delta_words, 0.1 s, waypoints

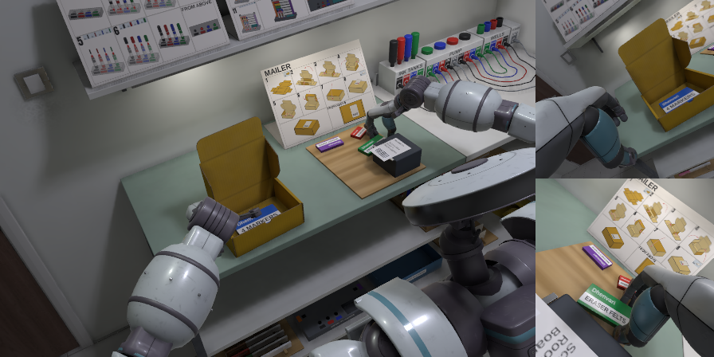R 293 1050 1428, -1 100 1, -66 -1 75, 46, tips 21 19 153, 30 85 155, 6 86 154. L -246 883 829, -8 99 14, 50 16 -85, 59, tips 22 -18 153, 30 -98 155, 6 -98 155. Base. Camera 1879, -7 64 76, 99 11 0

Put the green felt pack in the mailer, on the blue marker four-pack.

R left 1 up 54 near 1 tipaway 0 close 14t502519497i500488497m500495498 L right 1 away 1 open 1t500501500i500500500m500500500 B500499500
